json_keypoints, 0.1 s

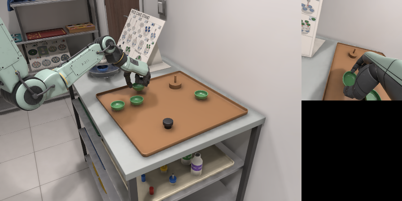R 641 41 50, 18 19 -97, 77 -64 1, 31, tips 20 20 148, 20 89 150, 8 52 79, -13 49 71. Base. Camera -34 -709 562, 61 61 -51, 69 -72 -3
{"arm": {"points": [619.8, 17.9, 166.1, 621.1, 57.5, 49.9, 660.7, 24.8, 50.6], "thumb": [19.6, 20.1, 148.5], "index": [20.0, 88.8, 149.9], "middle": [8.0, 52.4, 79.0], "ring": [-13.2, 49.4, 71.0]}, "base": [0.0, 0.0, 0.000]}

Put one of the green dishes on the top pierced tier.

{"arm": {"points": [621.0, 18.0, 208.0, 627.7, 53.0, 91.9, 656.1, 29.5, 92.3], "thumb": [20.7, 38.7, 145.5], "index": [22.1, 71.0, 146.8], "middle": [8.0, 52.4, 77.1], "ring": [-13.2, 49.8, 68.8]}}
